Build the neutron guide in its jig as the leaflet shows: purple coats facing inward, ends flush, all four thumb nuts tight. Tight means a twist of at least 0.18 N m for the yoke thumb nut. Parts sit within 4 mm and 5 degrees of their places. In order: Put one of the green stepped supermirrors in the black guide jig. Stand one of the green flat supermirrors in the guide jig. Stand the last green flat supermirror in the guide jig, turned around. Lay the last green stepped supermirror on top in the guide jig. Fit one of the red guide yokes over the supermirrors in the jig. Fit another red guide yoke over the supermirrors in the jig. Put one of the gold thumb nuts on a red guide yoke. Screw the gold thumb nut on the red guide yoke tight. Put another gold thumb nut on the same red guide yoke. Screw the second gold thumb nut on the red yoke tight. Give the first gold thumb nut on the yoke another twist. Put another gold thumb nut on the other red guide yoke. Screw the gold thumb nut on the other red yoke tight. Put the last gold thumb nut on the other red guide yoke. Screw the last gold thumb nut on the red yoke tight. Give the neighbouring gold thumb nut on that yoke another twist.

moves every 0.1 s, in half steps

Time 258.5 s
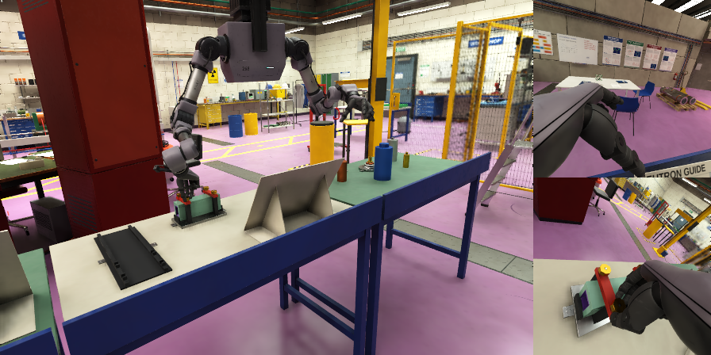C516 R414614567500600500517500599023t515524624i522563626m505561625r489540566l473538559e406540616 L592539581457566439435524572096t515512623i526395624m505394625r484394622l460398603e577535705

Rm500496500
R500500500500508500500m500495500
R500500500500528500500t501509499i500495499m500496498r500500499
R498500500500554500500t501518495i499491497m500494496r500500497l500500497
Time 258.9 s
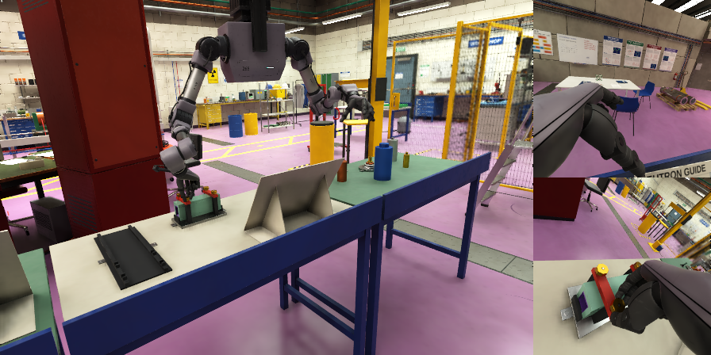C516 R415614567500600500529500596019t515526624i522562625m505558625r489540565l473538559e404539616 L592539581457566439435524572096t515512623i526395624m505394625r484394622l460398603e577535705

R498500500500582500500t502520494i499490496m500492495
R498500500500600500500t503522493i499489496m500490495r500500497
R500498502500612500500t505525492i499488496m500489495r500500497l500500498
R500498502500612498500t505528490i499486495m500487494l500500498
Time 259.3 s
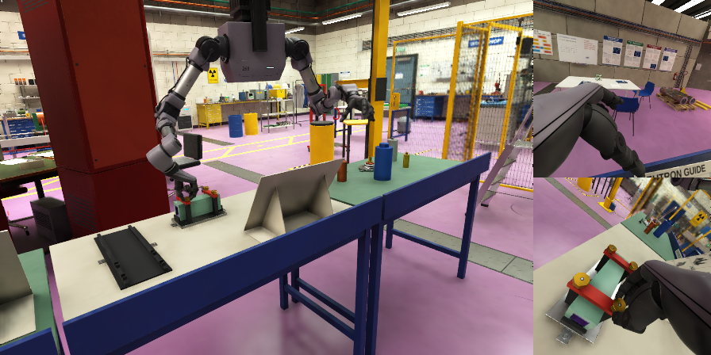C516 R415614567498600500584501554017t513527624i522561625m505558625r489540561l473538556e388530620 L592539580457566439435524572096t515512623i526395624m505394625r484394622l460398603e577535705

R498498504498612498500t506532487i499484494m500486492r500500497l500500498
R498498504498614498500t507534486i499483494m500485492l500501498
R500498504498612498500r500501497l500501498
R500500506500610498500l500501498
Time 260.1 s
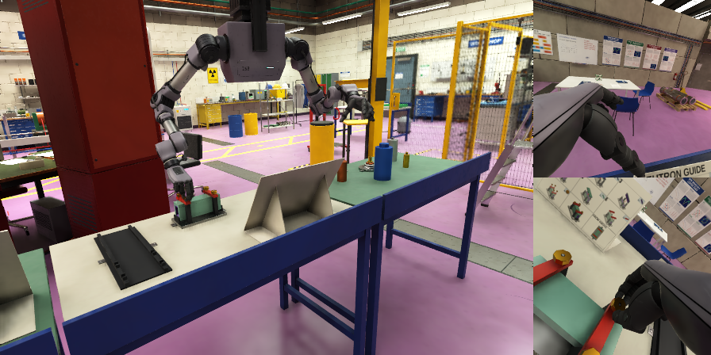C516 R414614566499600501565501424016t513529624i522561625m505559625r488541557l472539551e377519645 L592539580457566439435524572096t515512623i526395624m505394625r484394622l460398603e577535705

R504498506498586500500
R504500506498586500500
R506500506498586500500
R506500506498590500500
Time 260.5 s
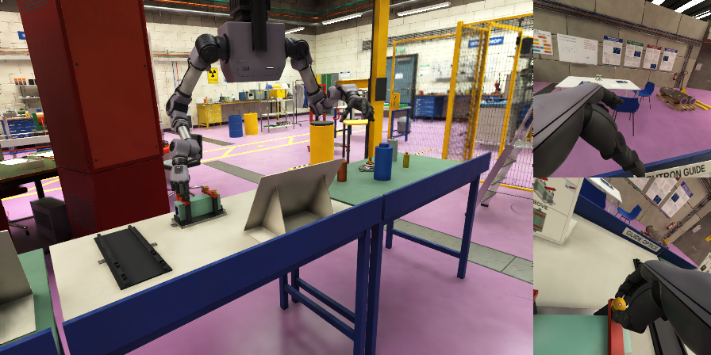C516 R414614566500600500511500401016t513529624i522562625m505559625r488542556l472540551e390527658 L592539580457566439435524572096t515512623i526395624m505394625r484394622l460398603e577535705

R506500504500600500500t509532486m500483491r500501500
R506498504500610500500
R506498502498614502500
R506498500498612502500i498480491
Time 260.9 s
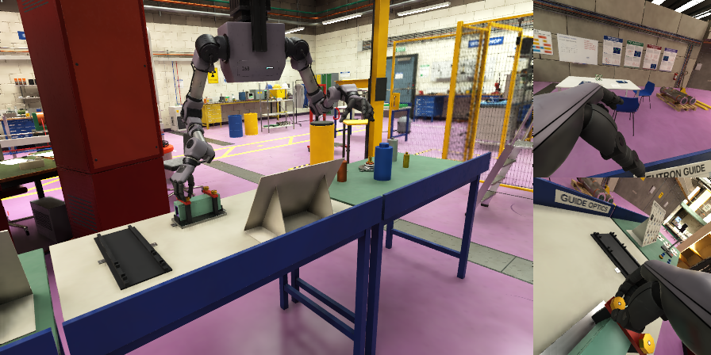C516 R414614567500600500439500421016t516530624i522563626m505558625r488543556l472540551e407536661 L592539581457566439435524572096t515512623i526395624m505394625r484394622l460398603e577535705

R508498500500614500500
R506498498500610500500
R506498498500610500500
R506498496500612500500
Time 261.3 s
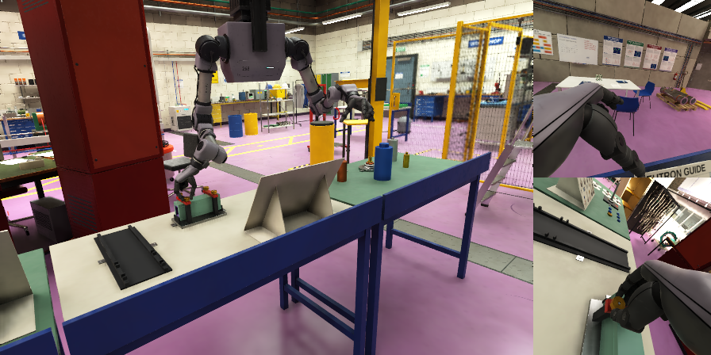C516 R414615567500600499401500487016t517530624i522563625m505558625r488543556l472540551e422544651 L592539581457566439435524572096t515512623i526395624m505394625r484394622l460398603e577535705

R504498496500612500500t504531487m500485492
R504496496502604500500
R502496496502588500500
R502496496502566500500t502518494i499488496m500492496
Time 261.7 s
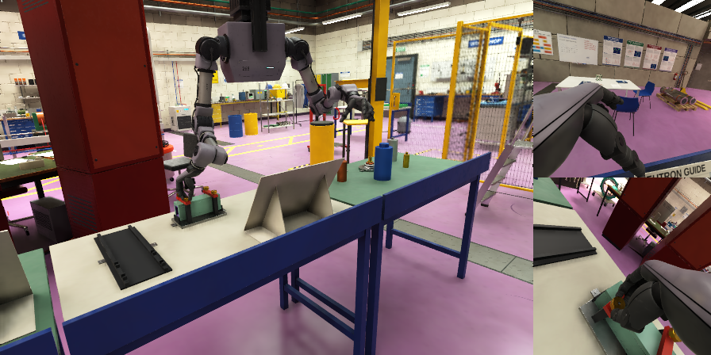C516 R414615567500600499415500552016t517529624i522563625m505558625r488543556l472540551e425547634 L592539581457566439435524572096t515512623i526395624m505394625r484394622l460398603e577535705

R500496496500540500500t500502500i500499500m500499500
R500496496500518500500t500499500i500501500m500501500
R500498498500500500500
R500498496502480500500t501500499i500501499m500500499
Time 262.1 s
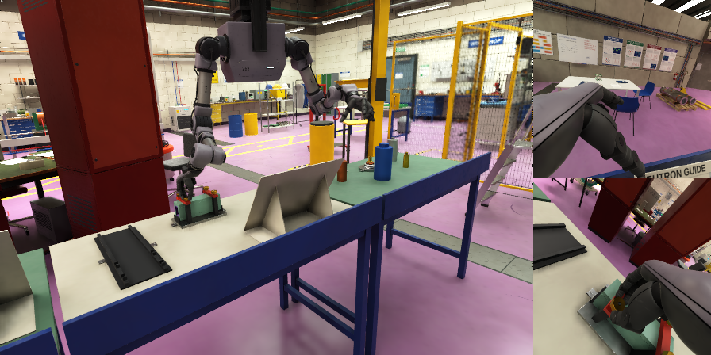C516 R414614567500600500420500560021t516527624i522565625m505560625r488543556l472540551e425547630 L592539581457566439435524572096t515512623i526395624m505394625r484394622l460398603e577535705

R500498498500458500500i500501500m500500499
R500498498500434500500t501496500i500504500m500503499
R500500498500408500500t500494500i501507500m500510499r500498504l500498504
R500500498500392500500t499496501m500512500r500497506l500499504
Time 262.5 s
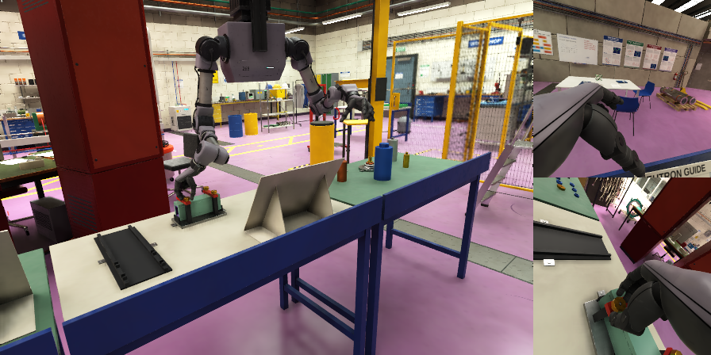C516 R414614566500600500401500512031t517523624i523571625m505568624r488542558l473539553e425547639 L592539580457566439435524572096t515512623i526395624m505394625r484394622l460398603e577535705

R502500500500384500500i500502500r500497507l500499505
R502500502498382500500t499500501m500502501r500499505l500499505
R500500502498384500500m500498500r500500504
R500500502498386500500t499501500m500498500l500499503
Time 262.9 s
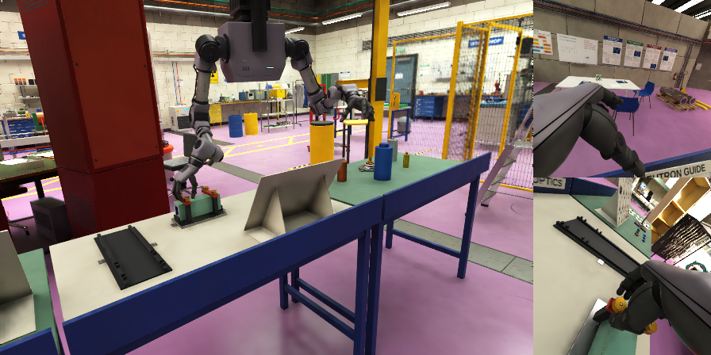C516 R415614567499600501424500435034t516522625i523571625m505572625r489540565l473538558e417541657 L592539581457566439435524572096t515512623i526395624m505394625r484394622l460398603e577535705

R500500502498384498500
R500500502500384498500
R500500502500384498500
R500500502500388496500
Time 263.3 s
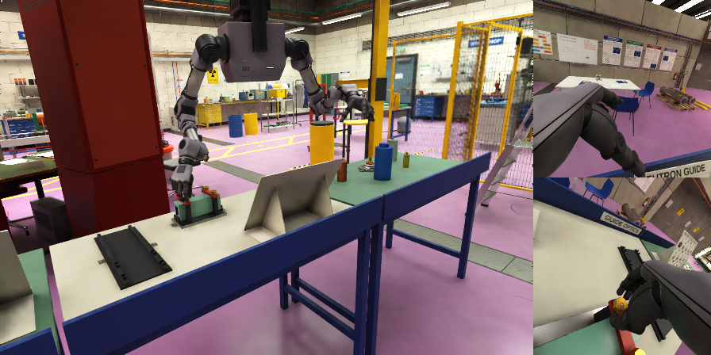C516 R415614567498600500497500400034t515523624i523571625m505571625r489540566l473537560e398531662 L592539581457566439435524572096t515512623i526395624m505394625r484394622l460398603e577535705

R498498502500402496500
R498498500500412498500
R500500500500416498500
R500500500502416498500
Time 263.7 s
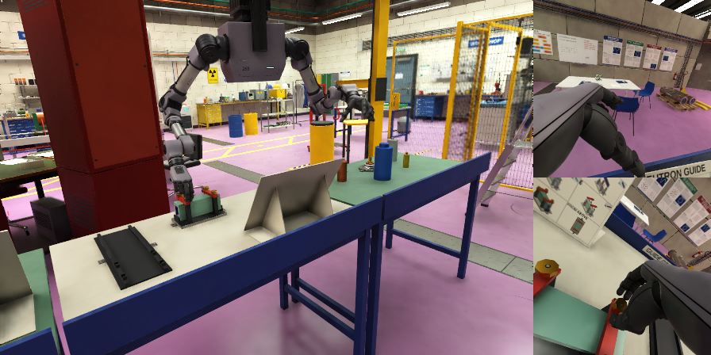C516 R415614567498600499556500417034t515523624i523571625m505571625r489540566l473537560e383523653 L592539581457566439435524572096t515512623i526395624m505394625r484394622l460398603e577535705

R498500500504418498500
R500500502504410498500
R500498500504404498500
R502496500504398498500
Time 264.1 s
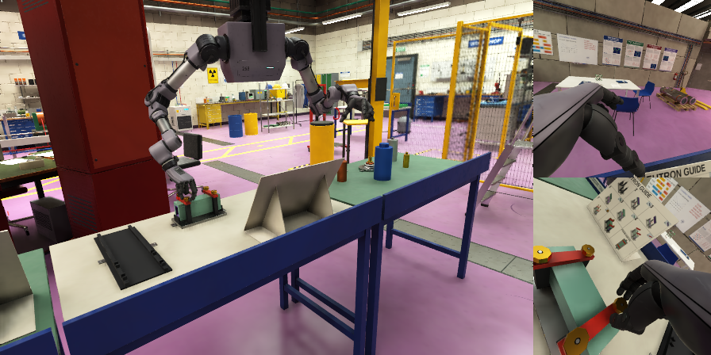C516 R414615567498600499594502467034t515523624i523571625m505571625r489540566l473537560e373517637 L592539580457566439435524572096t515512623i526395624m505394625r484394622l460398603e577535705

R502496500504394498500
R502498500504386498500
R500498500504382498500
R502498502506380498500
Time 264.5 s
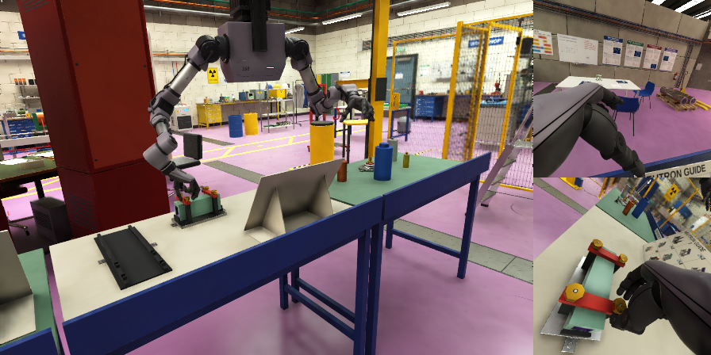C516 R414614567500600498589501545034t515523624i523571625m505571625r489540566l473537560e381524624 L592539580457566439435524572096t515512623i526395624m505394625r484394622l460398603e577535705

R500498502506382500500
R502498500504390502500
R500498500504410502500
R500498500504432502500t500503500i500497500m500498500
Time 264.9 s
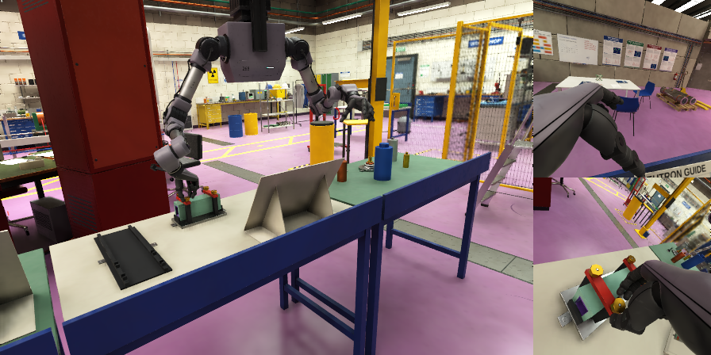C516 R414614567501600499538501593033t515523624i523571625m505571625r489540566l473537560e398536617 L592539581457566439435524572096t515512623i526395624m505394625r484394622l460398603e577535705

R500500500504452504500t500505500i500496500m500496500
R502500500502470504500t500505500i500495500m500496500
R502500502502482502500t500505500i500495500m500496500
R500500502502488500500t500499500i500495500m500496500
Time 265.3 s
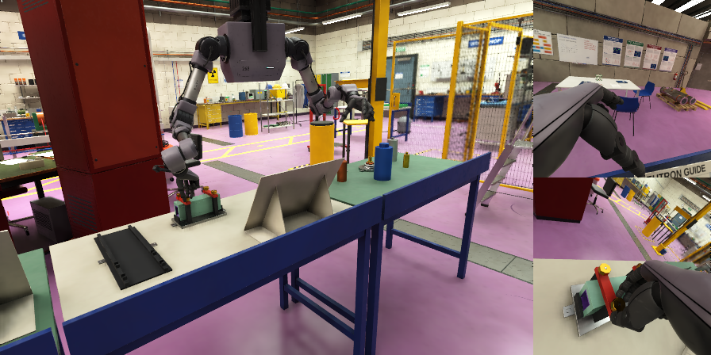C516 R414614567500600499518500598024t515526625i522565625m505566625r489540566l473537560e405540616 L592539580457566439435524572096t515512623i526395624m505394625r484394622l460398603e577535705

Ri500495500m500496500
Ri500495500m500496500
Ri500499500m500496500
Rt500501500i500501500m500496501
R502500500500512500500m500495500
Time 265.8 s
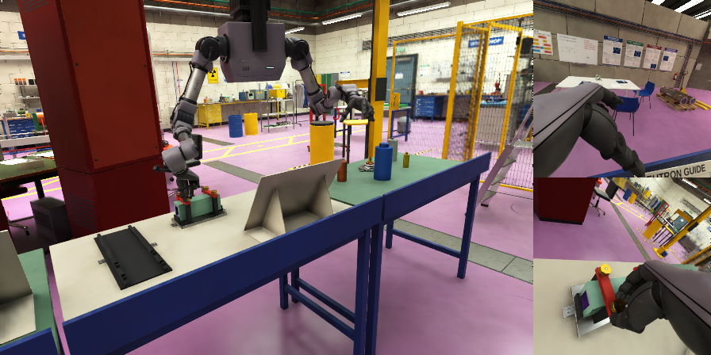C516 R414614567500600500517500599023t515524625i522563626m505561626r489540566l473537560e406540616 L592539581457566439435524572096t515512623i526395624m505394625r484394622l460398603e577535705

R502500500500534500500t500508499i500495499m500498499
R498500500498560502500t502522494i499488497m500493496r500500498l500500498
R498500500498588500500t504534487i499483494m500487492r500500497
R500500502500610498500t505537484i498481492m500484491r500500497l500500497
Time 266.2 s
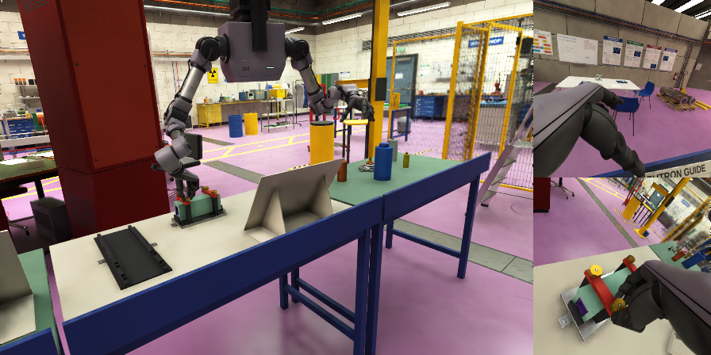C516 R414614567499600499553501585018t514527624i522561626m505560625r489540564l473537558e396535617 L592539580457566439435524572096t515512623i526395624m505394625r484394622l460398603e577535705

R500500502500618498500t506537484i498480492m500483491r500500497
R500498502500620498500m500483492r500500497l500500498
R500498502498620498500l500500498
R500500502498620498500r500501497l500500498
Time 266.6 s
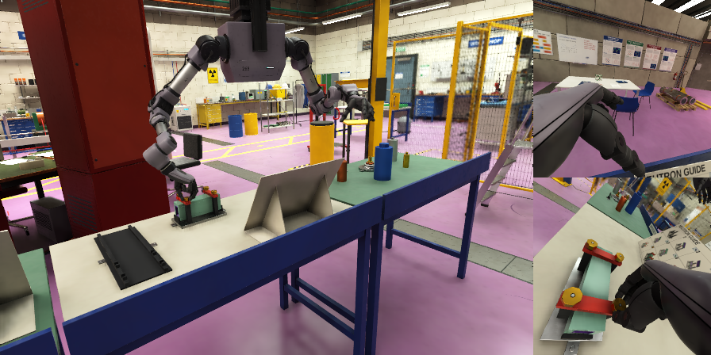C516 R414614567499600500598501518017t513528624i522561625m505560625r489540560l473537555e379522626 L592539580456566439435524572096t515512623i526395624m505394625r484394622l460398603e578535705

R500500504498616500500
R500500504498614500500t508536484m500483491r500501497l500501498
R502500504498604498500
R502500504498592498500
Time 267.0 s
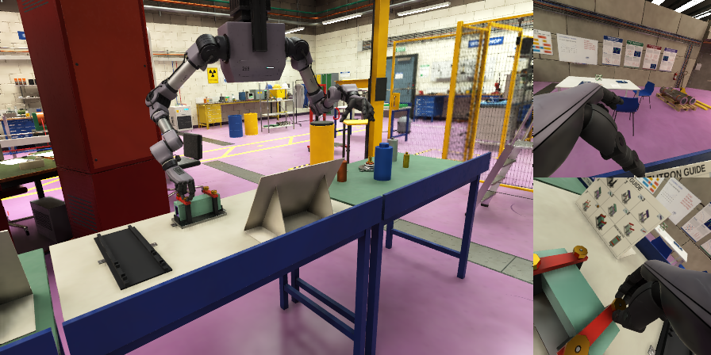C516 R414614566499600500583501444017t513528624i522561626m505560625r488541557l473538553e374517640 L592539580457566439435524572096t515512623i526395624m505394625r484394622l460398603e577535705

R502500504498586500500i498479492r500501499l500501498
R502500504498586500500
R504500504498584500500
R504500504498588500500
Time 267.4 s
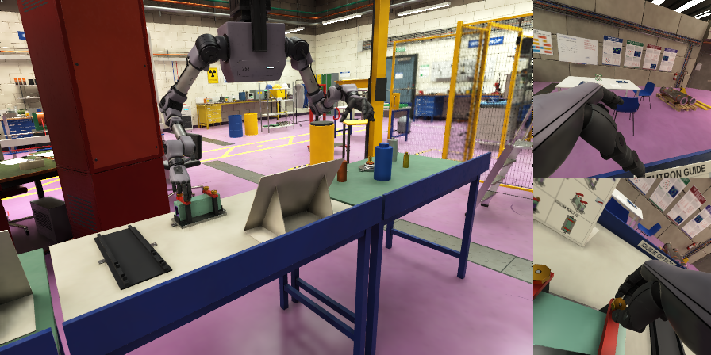C516 R414614566500600501536501407017t514529624i522562626m505560625r488542556l472539551e386524655 L592539580457566439435524572096t515512623i526395624m505394625r484394622l460398603e577535705

R504500504498592500500
R504500504498600502500
R504500502500608502500t508535485i498478491m500481490r500501500l500501500
R504500502500616500500
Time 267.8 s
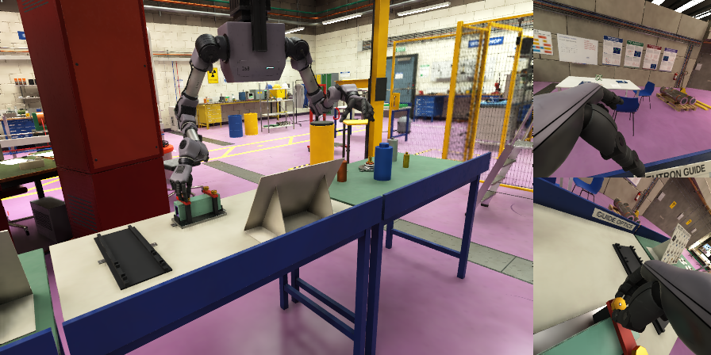C516 R414614566500600500468500405017t514529624i522562626m505560625r488543556l472539551e402533662 L592539580457566439435524572096t515512623i526395624m505394625r484394622l460398603e577535705

R504500502500618500500
R506500502500612502500
R506498502500594502500
R506498500500568502500t504520494i499487496m500490496
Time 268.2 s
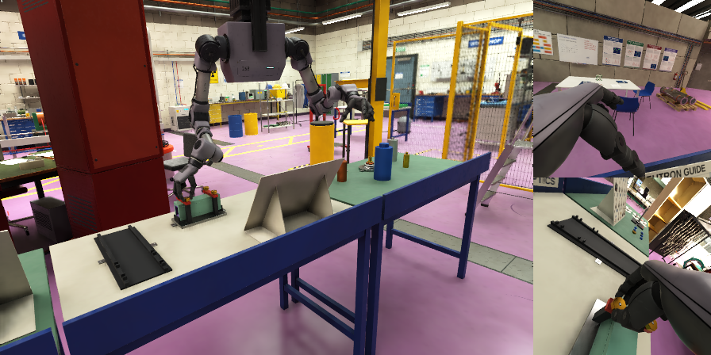C516 R414614567500600499412500452017t515529624i522562626m505560625r488543556l472540551e418542656 L592539580457566439435524572096t515512623i526395624m505394625r484394622l460398603e577535705

R504500500500542500500t500502500i500499500m500499500
Rt500499500i500501500m500500499
R504500500502500500500m500500499
R504500500502482500500t501499499i500500499
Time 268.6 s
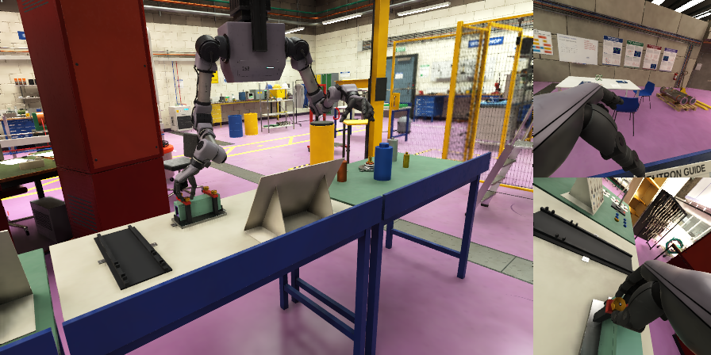C516 R414614567499600499405499468022t514527624i522565627m505563626r488543556l472540551e421544652 L592539581457566439435524572096t515512623i526395624m505394625r484394622l460398603e577535705

R504500500500460500500m500499500
R502500500500438500500t500496500i500503499m500502499
R504500500500420500500t500494500i501508499m500508499r500498504l500499504
R502500500500414500500m500509499r500497506l501498505
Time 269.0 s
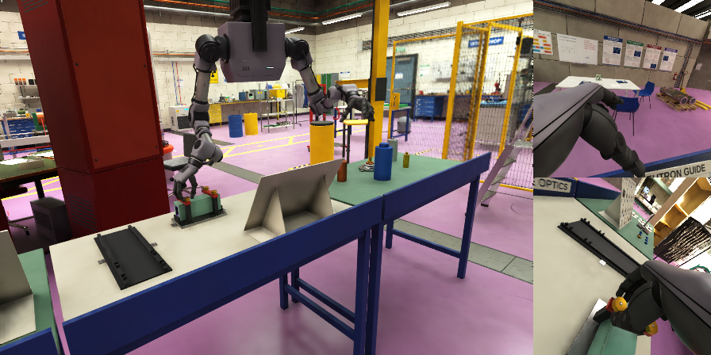C516 R415615567499600500425499433029t515524624i522568625m505566625r488543557l472540552e415540659 L592539581457566439435524572096t515512623i526395624m505394625r484394622l460398603e577535705

R500498502500410498500t500498501i500503500m500506500r500497507l501498506
R498498502500408498500m500501500r500499505l500499504
R500498500500408500500t500501500r500500504l500500503
R500500500500414500500i500499500
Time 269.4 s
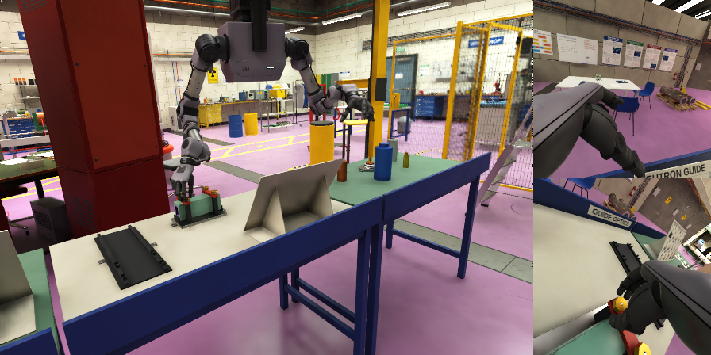C516 R415614567499600500480500402035t515522625i523572625m505572625r489540565l473538558e400532662 L592539581457566439435524572096t515512623i526395624m505394625r484394622l460398603e577535705

R500500500500422498500l500500501
R498500500500434498500t500504500i500497500m500498500
R498500500500452498500i500495500m500496500
R500500500500468500500t500504500i500495500m500496500
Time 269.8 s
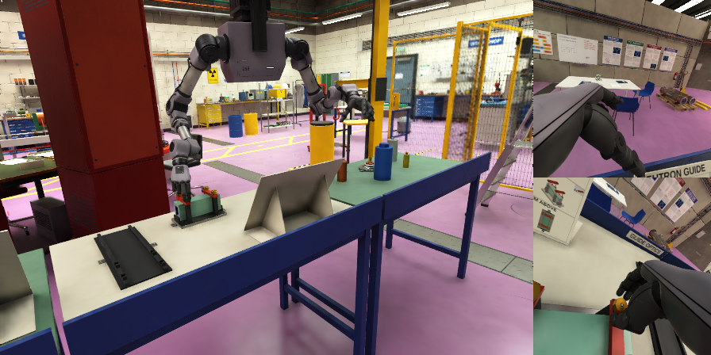C516 R415615567499600500527500404029t515525624i522569625m505570625r489540566l473538559e389526658 L592539580457566439435524572096t515512623i526395624m505394625r484394622l460398603e577535705

R500500500500482500500t500504500i500495500m500496500
R500500500500490500500t500504500i500495500m500496500
Rt500504500i500495500m500496500
Rt500499500i499495500m500496500
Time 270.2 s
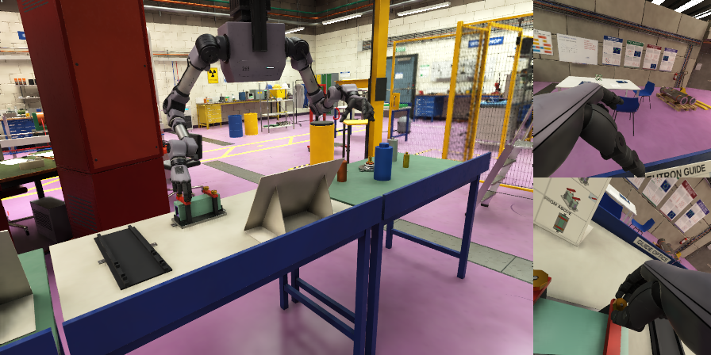C516 R415614567499600499536500407021t515528624i522563626m505565625r489540566l473538559e387525656 L592539581457566439435524572096t515512623i526395624m505394625r484394622l460398603e577535705

Rt500505499i500497499m500498499
Rt502520494i499491497m500492497r500500498l500500498
Rt503533487i499486494m500487494r500500497
R500500500500504500500t504535484i499483493m500484492r500500497l500500497
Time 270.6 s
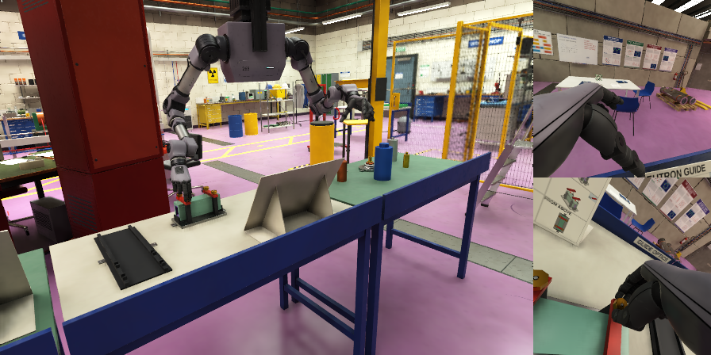C516 R415615567499600500535500406017t515531624i522561625m505564625r489540563l473538557e387525656 L592539581457566439435524572096t515512623i526395624m505394625r484394622l460398603e577535705

R500500500500530500500t504535484i499482493m500483492r500500497
R498500498500562500500r500500497l500500498
R498500498500584500500t505534485r500500497l500500498
R498500500500594500500m500482492r500501497l500500498
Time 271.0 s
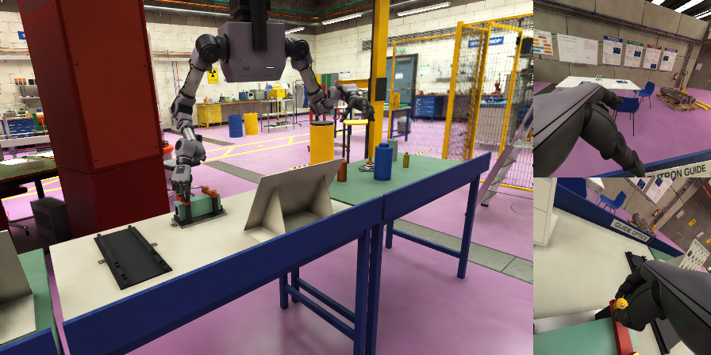C516 R415615567500600500492500400017t514531624i522561625m505564625r489540560l473538555e395529661 L592539581457566439435524572096t515512623i526395624m505394625r484394622l460398603e577535705

R498500500498574500500
R498500502498538502500r500501497l500501498
R496500502500510502500
hold
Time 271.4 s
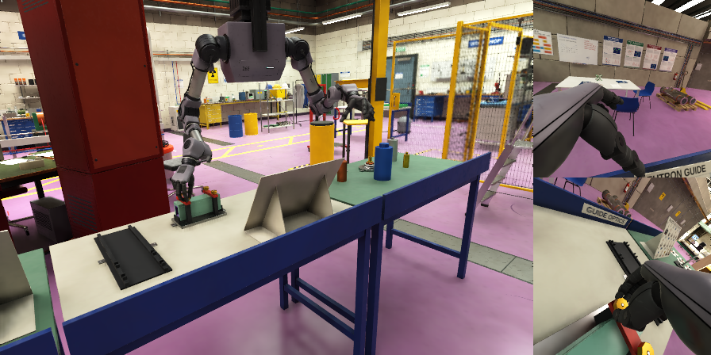C516 R415615566499600499467499406017t513531624i522561625m505564625r488542556l473539553e403534662 L592539580457566439435524572096t515512623i526395624m505394625r484394622l460398603e577535705

Rt507534484r500501499l500501498
R496500502500522500500
R496500502500556500500
R496500502500580500500
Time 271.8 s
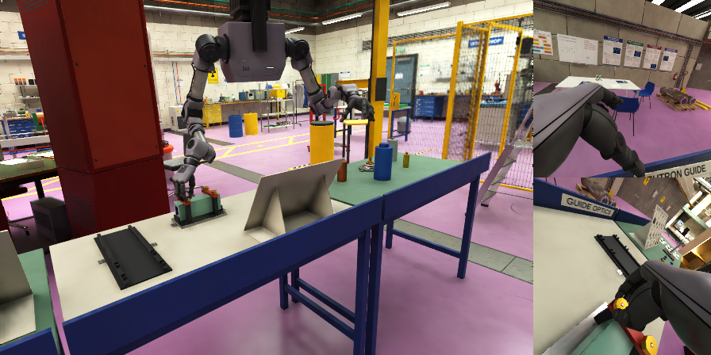C516 R415615566500600499445499417017t514531624i522561625m505565625r488542556l472539551e407536662 L592539580457566439435524572096t515512623i526395624m505394625r484394622l460398603e577535705

R496500502502586500500
R496500504502568500500
hold
Rt509534485m500481491l500501500
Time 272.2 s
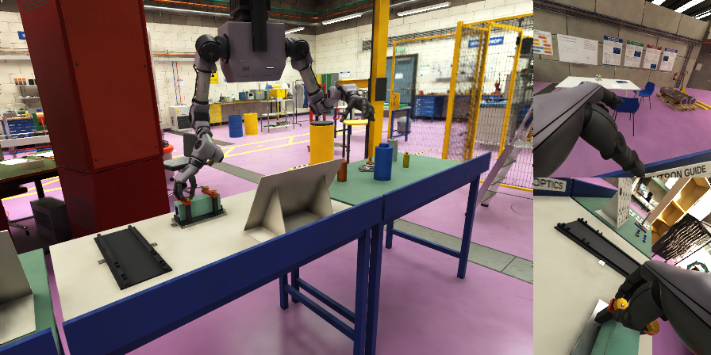C516 R415615566500600499418499442017t512531624i522561625m505565625r488542556l472540551e417541657 L592539580457566439435524572096t515512623i526395624m505394625r484394622l460398603e577535705

R498500506502502500500
hold
hold
R498500506500522500500
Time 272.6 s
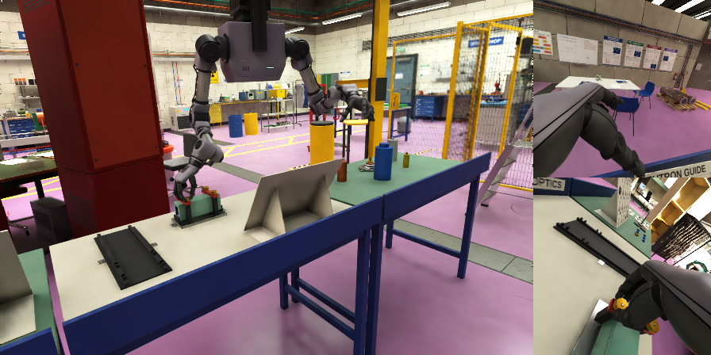C516 R415614566500600499417499444017t513531624i522561625m505565625r488542556l472540551e417541657 L592539580457566439435524572096t515512623i526395624m505394625r484394622l460398603e577535705

R496500506500556500500t510534485
R496500506502580500500
R498500506502588500500
R498500508502568500500
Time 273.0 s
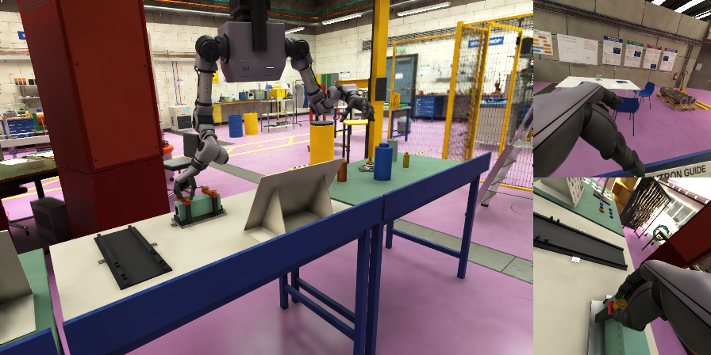C516 R414614566499600499400499494017t513531624i522561625m505565625r488542556l472540551e424545648 L592539580457566439435524572096t515512623i526395624m505394625r484394622l460398603e577535705

R500500508502536500500
hold
hold
R500500508502536498500t511534484
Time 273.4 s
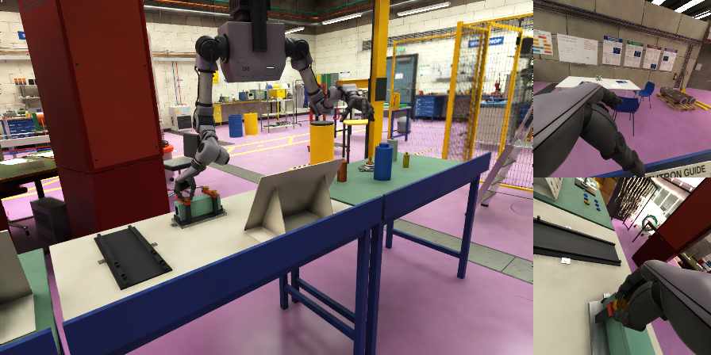C516 R414614566499600499400499503017t513531624i522561625m505565625r488542556l472540551e425546644 L592539580457566439435524572096t515512623i526395624m505394625r484394622l460398603e577535705

R500500508502572498500
R500500510502588498500
R502500510502584498500
R502500510502558498500
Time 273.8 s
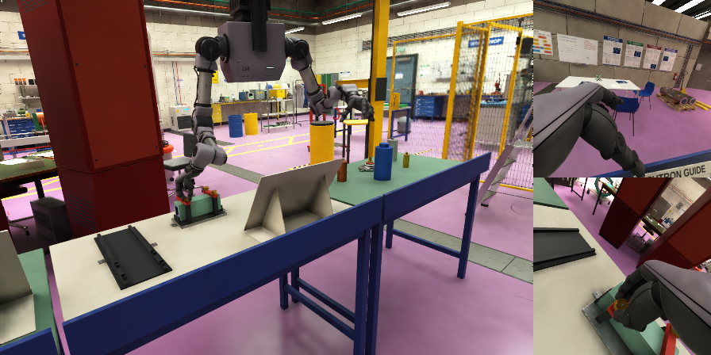C516 R413614565499600498417500556014t516533623i522559625m505565625r488542556l472540551e425547632 L592539580457566439435524572096t515512623i526395624m505394625r484394622l460398603e577535705

R504500512504526498500t513535484
Rt499532485i499483493m500480491
Rt500533485
Rt500525490i499487495m500485494
Rt501509497i500496498m500494498
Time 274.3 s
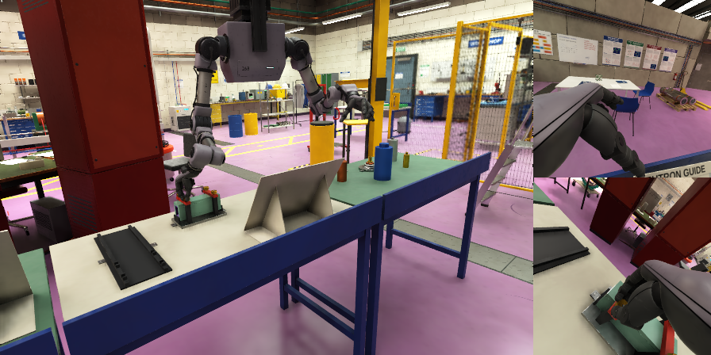C516 R413614565499600499420500560013t518534624i521558625m505565626r488542556l472540551e425547629 L592539580457566439435524572096t515512623i526395624m505394625r484394622l460398603e577535705

Rt502500500i500501500m500500499
Rt502500500m500500499
Rt501500500i500500499m500501500
Rt499501499i500499499
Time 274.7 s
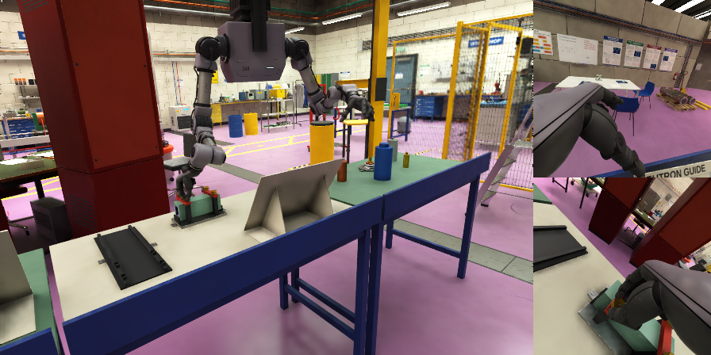C516 R414614567499600500421499561020t522530624i522562625m505566625r488542556l472540551e425547630 L592539580457566439435524572096t515512623i526395624m505394625r484394622l460398603e577535705

Rt498500499i500500499m500504500
Rt496495499i501506500m500506500r500499503l500499502
Rt494493500i501509500r500498506l501498505
R502502500t493494500i501509500r500498506l501497506
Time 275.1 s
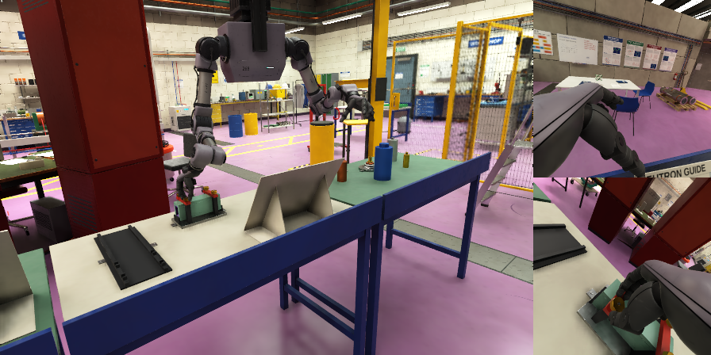C516 R414614567499600500421499561032t517524624i523570625m505572626r489541560l473539554e425547630 L592539581457566439435524572096t515512623i526395624m505394625r484394622l460398603e577535705

Ri500503500m500499500r500499506l500499505
R500500498500492500500t499500500r500500504l500500504
R500498498500486500500r500500503
R500496500500476500500
